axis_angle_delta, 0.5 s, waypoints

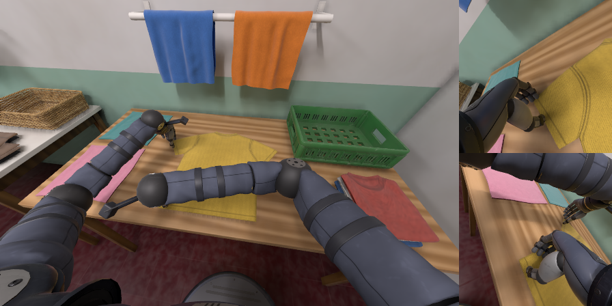R 360 272 21, 1 1 -100, 79 62 1, 32, tips 15 24 124, 21 71 125, 4 71 125, -12 71 122, -27 73 109. L 651 359 20, 3 2 -100, -94 -34 -4, 37, tips 15 -21 124, 21 -73 125, 4 -73 126, -12 -74 122, -27 -76 109. Base. Head 8 45. Camera 131 12 503, 70 10 -71, 14 -99 0

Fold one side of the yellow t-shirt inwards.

right position: 0.1 -0.1 -0.4; rotation: 0.10 -0.99 0.06 0.5; gripper: 3.2; thumb: 0.0 0.0 0.0; index: 0.0 0.0 0.0; middle: 0.0 0.0 0.0; ring: 0.0 0.0 0.0; little: 0.0 0.0 0.0
left position: 0.0 0.0 -0.2; gripper: 3.8; thumb: 0.0 0.1 0.0; index: 0.0 0.0 0.0; middle: 0.0 0.0 0.0; ring: 0.0 0.0 0.0; little: 0.0 -0.1 0.0
base: 0.0 0.0 0.0
